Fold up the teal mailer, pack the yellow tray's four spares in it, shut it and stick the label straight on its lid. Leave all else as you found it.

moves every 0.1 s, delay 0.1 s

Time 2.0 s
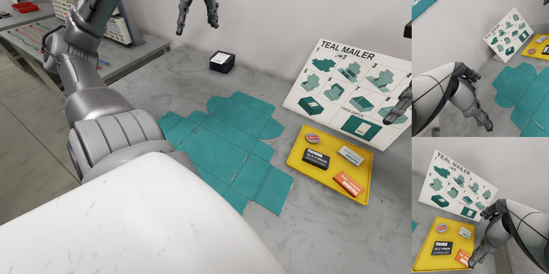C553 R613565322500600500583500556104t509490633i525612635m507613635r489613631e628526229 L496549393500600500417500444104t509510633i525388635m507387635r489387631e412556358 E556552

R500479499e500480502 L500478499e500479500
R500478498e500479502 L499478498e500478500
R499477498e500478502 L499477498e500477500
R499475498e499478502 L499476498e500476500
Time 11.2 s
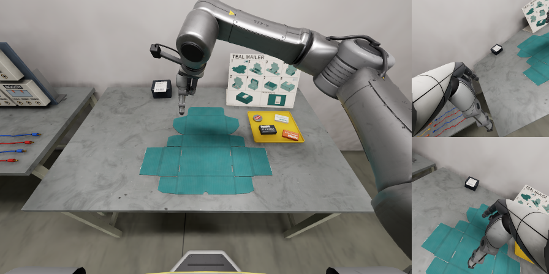C549 R479589360471593477497524597074t509490633i517612634m506547581r489543572e582550335 L365552316500600500500500400073t509510633i517388634m506453581r489456572e347558226 E500549

R483532459478506523500e515555491
R483528455475507525500e515558487
R484523452472509526500e516561482
R485516452470511527500e517563476
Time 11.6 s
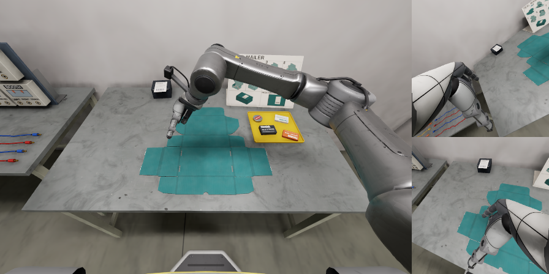C549 R470601342441566454493553585074t509490633i517612634m506547581r489543572e588573330 L365552316500600500500500400073t509510633i517388634m506453581r489456572e347558226 E500549

R488509453467513528500e517563470
R492502455464514528500e517564464
R496494460461516528500e517563458
R501486466458517528500e516562451
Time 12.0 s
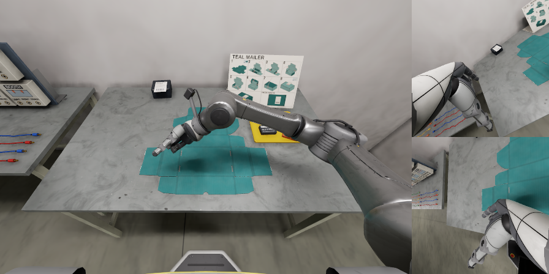C549 R464602323415512449480582553074t509490633i517612634m506547581r489543572e595599316 L365552316500600500500500400073t509510633i517388634m506453581r489456572e347558226 E500549

R507478475454519530500e514559444
R514467487446522534500e512556439
R523455504437524538500e507550439
R531452523432522540500e501540446
